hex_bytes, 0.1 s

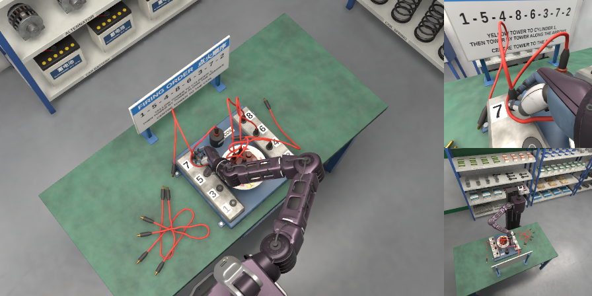R -82 1652 627, -72 69 4, -2 -7 100, 2, tips 15 30 104, 14 51 106, 5 38 53, -9 36 47, -18 35 43. Base. Camera 1744, 1 93 38, 100 -1 0

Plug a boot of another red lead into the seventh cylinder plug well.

800800800800800800FFF800800800800800800800800800800800800800800800800800800
